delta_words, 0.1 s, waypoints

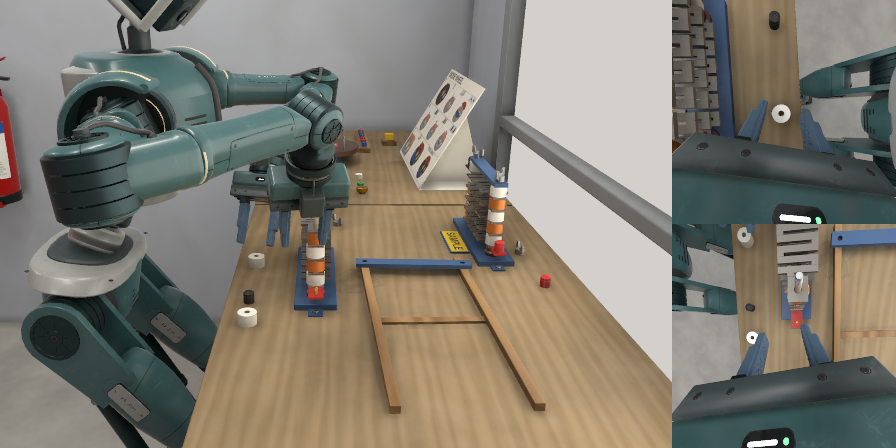R -45 351 924, -8 92 38, 98 0 21, 46. L -143 435 1134, -12 87 -48, -97 0 23, 46. Base. Camera 490, 0 34 94, 100 -1 0

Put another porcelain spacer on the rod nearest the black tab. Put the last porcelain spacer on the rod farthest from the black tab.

R left 17 down 18 near 12 tipnear 2 cw 1 L right 0 tipaway 0 B500500500
